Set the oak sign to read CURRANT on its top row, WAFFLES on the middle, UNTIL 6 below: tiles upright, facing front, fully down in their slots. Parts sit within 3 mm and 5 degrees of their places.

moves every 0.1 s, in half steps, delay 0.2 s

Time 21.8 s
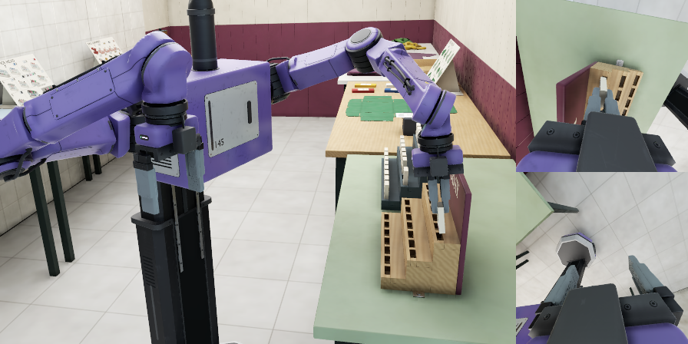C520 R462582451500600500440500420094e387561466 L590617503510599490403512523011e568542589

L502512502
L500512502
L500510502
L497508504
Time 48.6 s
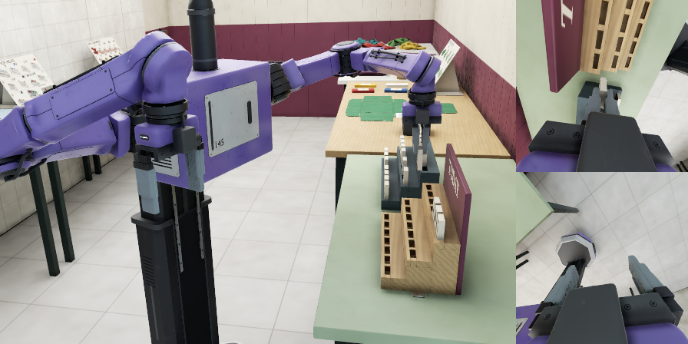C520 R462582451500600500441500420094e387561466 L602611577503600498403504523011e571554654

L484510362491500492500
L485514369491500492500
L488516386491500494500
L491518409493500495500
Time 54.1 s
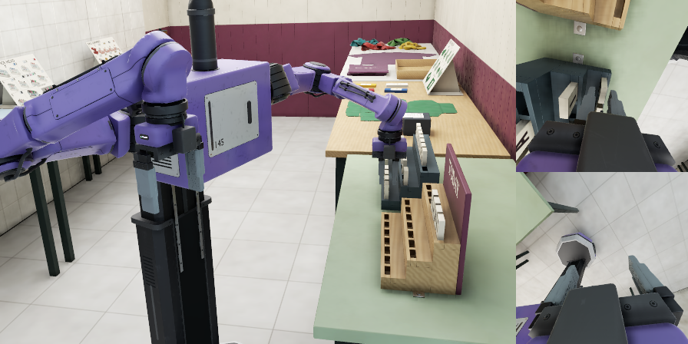C520 R462582451500600500440500420094e387561466 L590645612500600500403500523026e546575682

hold
hold
L500498500500500498474
hold
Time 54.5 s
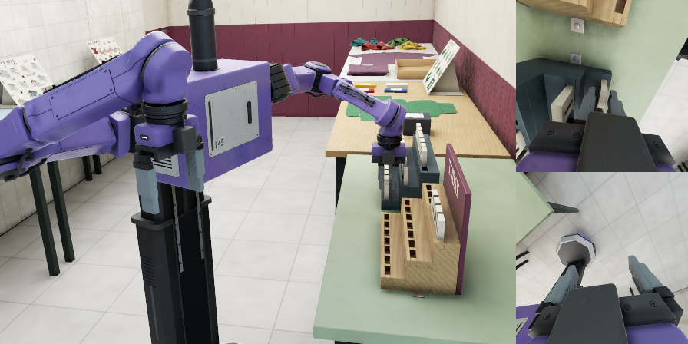C520 R462582451500600500441500420094e387561466 L590647613500600500403500523026e546575681

hold
hold
L500496500
L500480500
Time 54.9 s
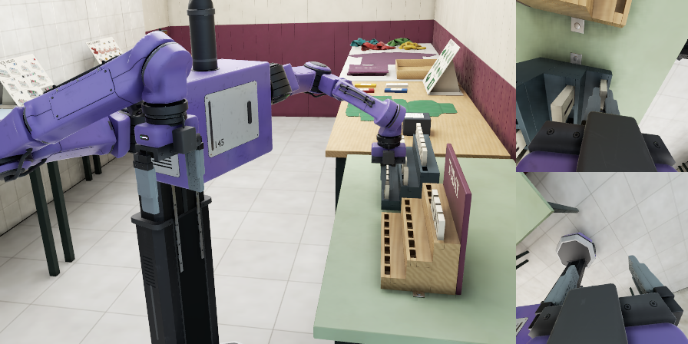C520 R462582451500600500441500420094e387561466 L590647613501600500403501523011e545575682

L500458498
L502432480
L507416453500500500500
L511416423
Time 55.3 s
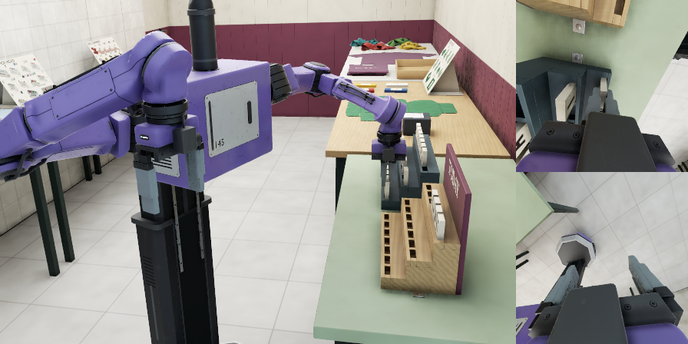C520 R462582451500600500441500420094e387561466 L590642612501600500403501523011e545575682

L516424399
L518436387
L520442380
L520446378496500497500e575446407
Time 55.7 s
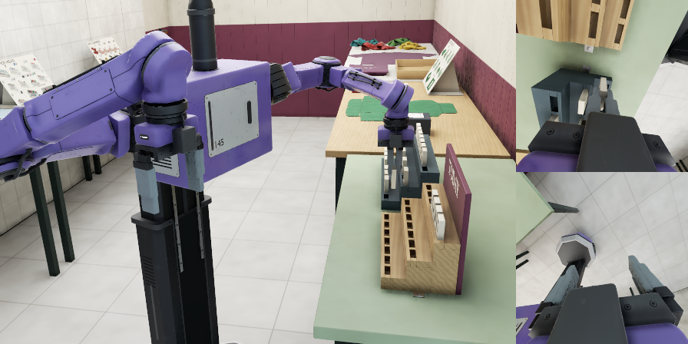C520 R462582451500600500441500420094e387561466 L592630600500600501403500523011e554570676

L518450375495500495500
L519456373491500494500
L521458372489500492500
L523464374489500492500
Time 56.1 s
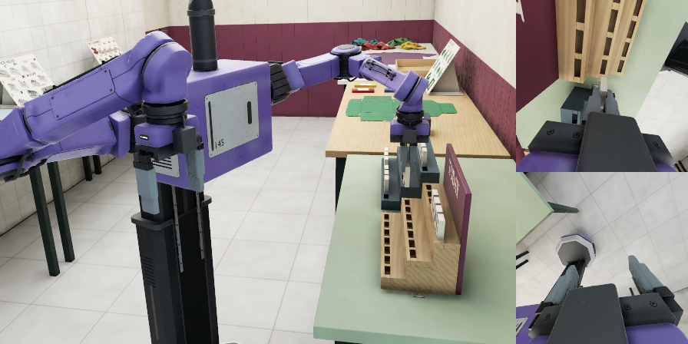C520 R462582451500600500441500420094e387561466 L596622579502600500403502523011e567560661

L522470378490500490500
L518484396490500490500e524484421
L514500417490500490500e518500440
L510514447491500492500
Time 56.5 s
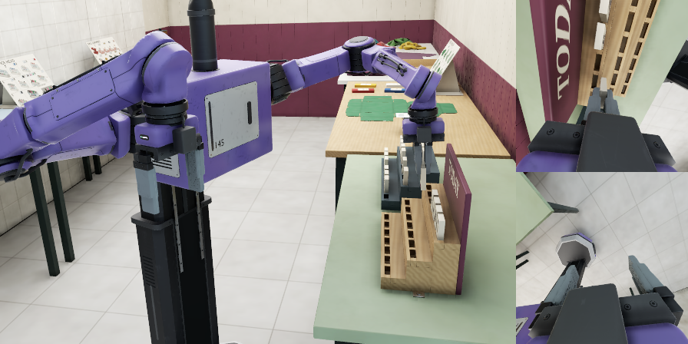C520 R462582450500600500441500420094e387561466 L600616556507600494403508523011e575551640

L507520473
L505516493
L502508500
hold
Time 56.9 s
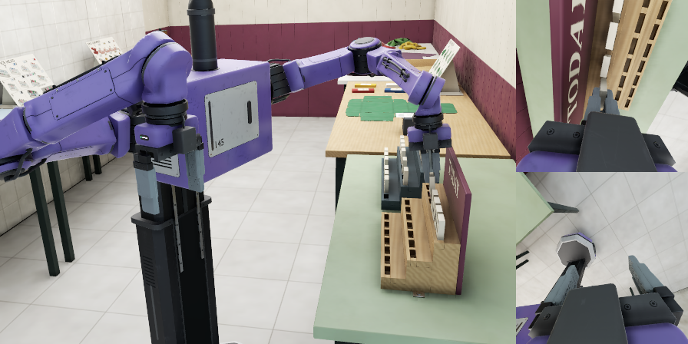C520 R462582451500600500440500420094e387561466 L601618549510599491403512522011e577553635

L500500500
hold
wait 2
L500504500
L500508500
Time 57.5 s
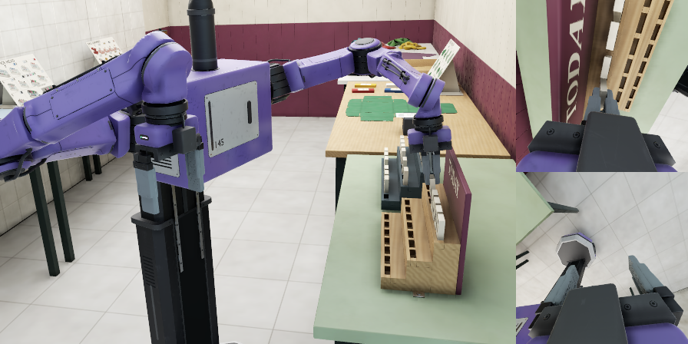C520 R462582451500600500440500420094e387561466 L601619549510599491403512522011e577553635

L500510502
L497508506
L496504509
L499506506504500503500
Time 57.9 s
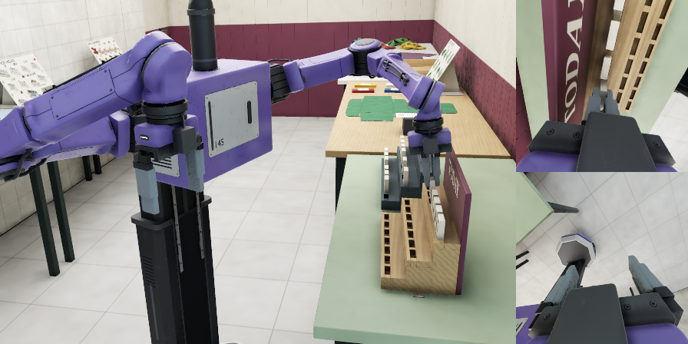C520 R462582451500600500440500420094e387561466 L601621549510599491403512522011e577553635

L502506500507500507500
L504508499510500510500
L505510497510500510500
L505510497510500510500
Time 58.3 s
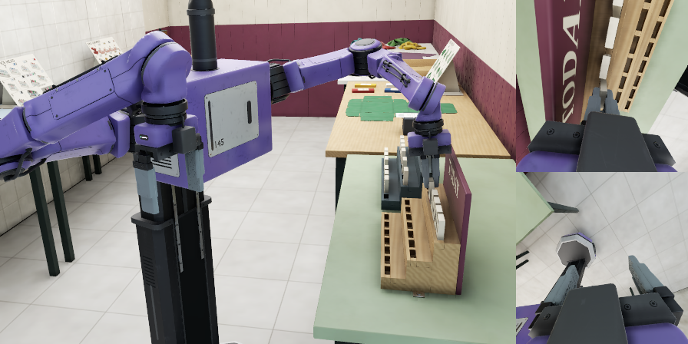C520 R461582451500600500440500420094e387561466 L601622550508599492403509522011e577553635

L505508495509500508500
L505508497507500507500
L503508496505500505500
hold
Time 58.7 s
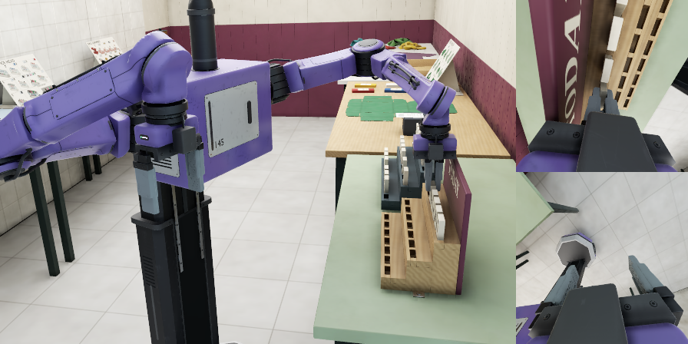C520 R462582451500600500441500420094e387561466 L602624549501600499403502523011e578553629

hold
hold
L502498500
hold
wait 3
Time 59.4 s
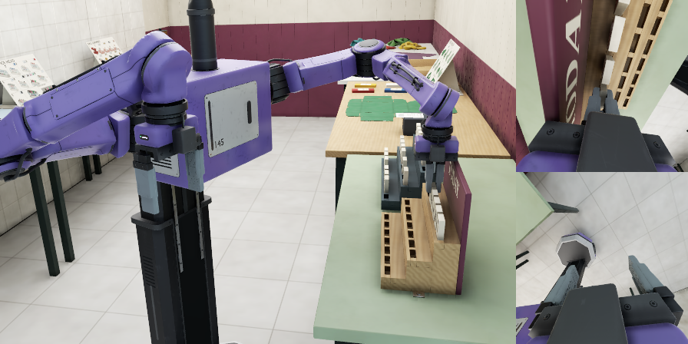C520 R461582451500600500440500420094e387561466 L602624549500600500403500523011e578553628

L500500498500500500515
hold
hold
hold
L500488500
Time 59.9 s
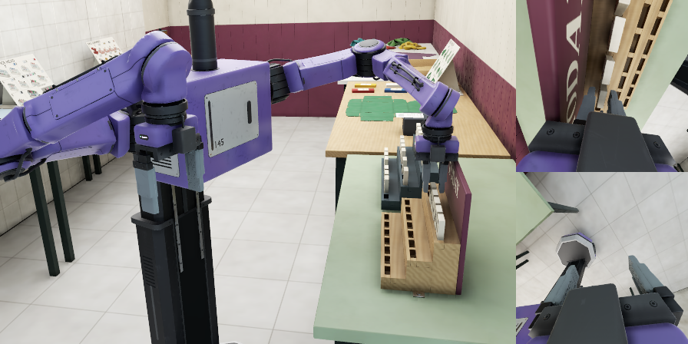C520 R462582451500600500441500420094e387561466 L602624549500600500403500523026e578553628

L499466504
L497450524
L492448562
L489464600
L486486626e470520621
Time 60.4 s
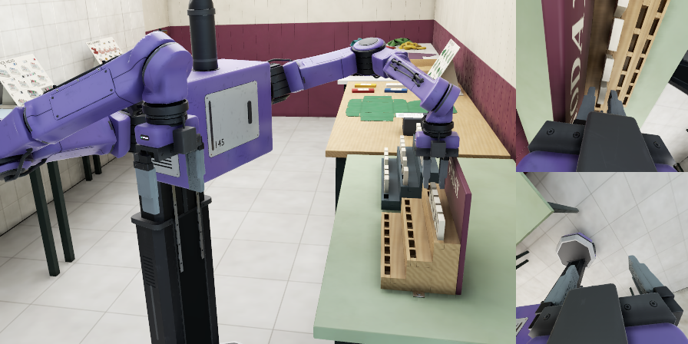C520 R462582450500600500440500420094e387561466 L602620549500600500403500523026e578552629

L484506635
L483520637
L483528637
L483532637
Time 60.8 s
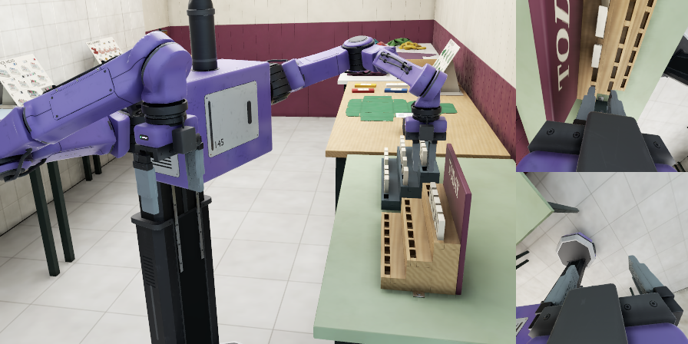C520 R462582451500600500441500420094e387561466 L599617571501600499403501523026e571555653

L483534637
L483536637
L484542633
L482550631
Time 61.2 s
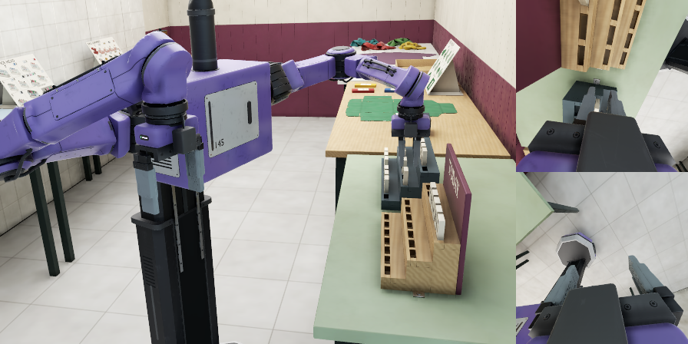C520 R462582451500600500441500420094e387561466 L597622593501600499403501523026e559566672

L484562621e402554564
L487574609e411546548
L490580584
L494578554
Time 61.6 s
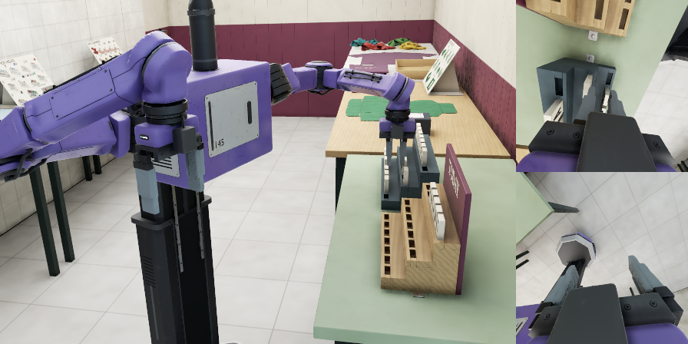C520 R462582451500600500441500420094e387561466 L594631614500600499403501523026e542576683

L497566528
L498550512
L499530504
hold
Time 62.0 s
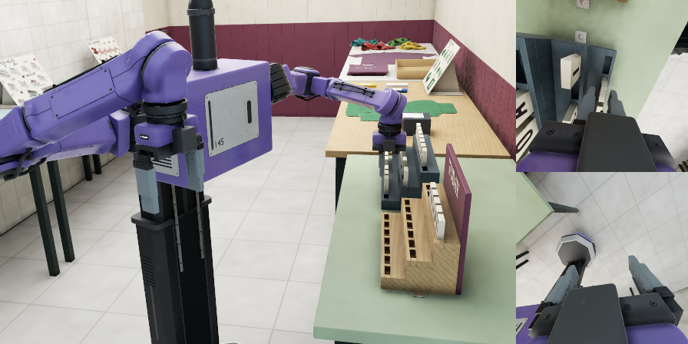C520 R462582451500600500440500420094e387561466 L593644623500600500403500523026e537579685

L500504500
hold
hold
hold
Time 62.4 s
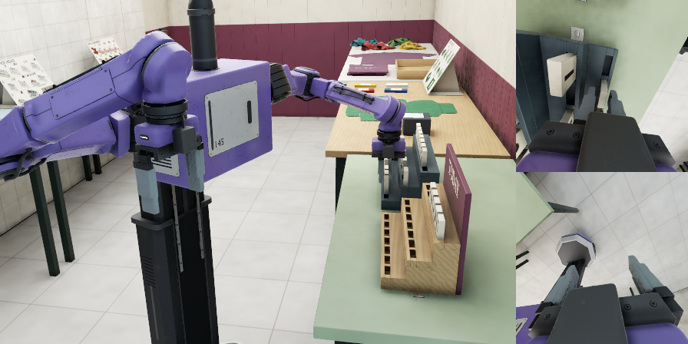C520 R462582451500600500440500420094e387561466 L593647624500600500403500523026e537579685

L500498500500500500474
hold
hold
hold
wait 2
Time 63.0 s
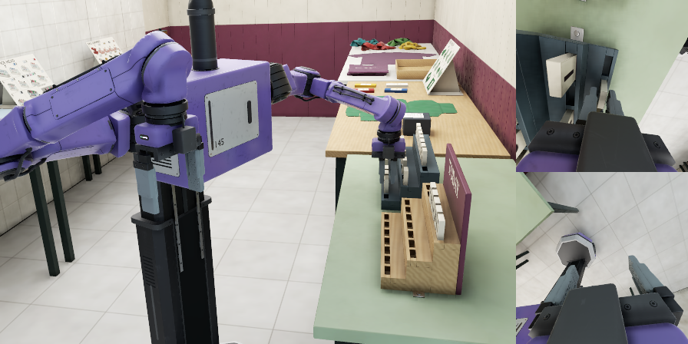C520 R462582451500600500440500420094e387561466 L593647624500600500403500523011e537579685

L500494500
L500474500
L500448498
L502418492
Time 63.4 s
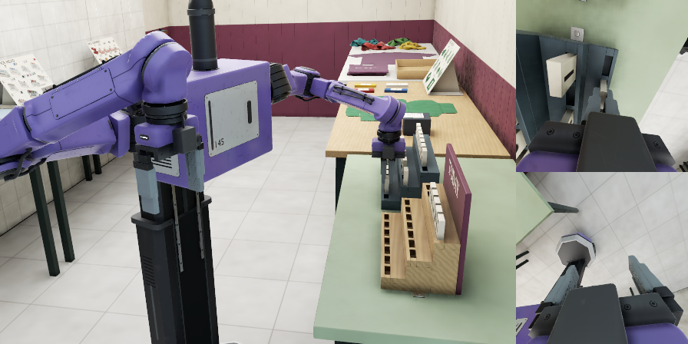C520 R462582451500600500440500420094e387561466 L593646624500600500403500523011e537579685

L503398482
L505394462
L508400440
L512416419
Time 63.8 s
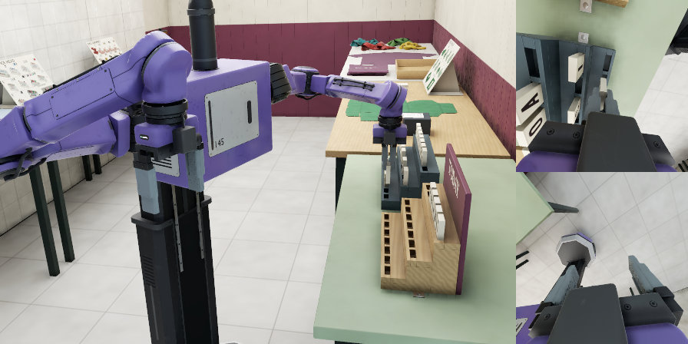C520 R462582451500600500440500420094e387561466 L593631621501600499403501523011e538577685

L515432403
L517450391
L518464385496500497500
L519476381495500495500
